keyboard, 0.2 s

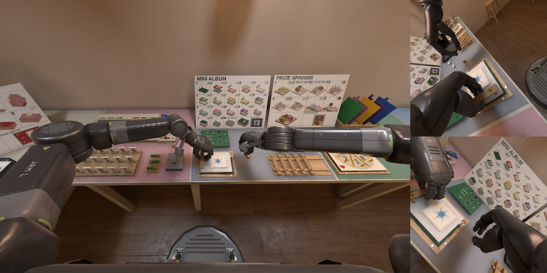R 177 502 357, 0 100 0, -27 0 96, 9, tips 15 35 124, 23 59 125, 6 59 125, -10 40 66, -21 39 59. L -14 552 354, -6 100 0, -100 -6 -1, 13, tips 14 -33 124, 23 -61 125, 6 -61 125, -10 -43 56, -22 -42 51. Base. Head 0 47. Camera 605, 0 75 66, 100 0 0

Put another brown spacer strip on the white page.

L> d1 f16 i1 j1 x13
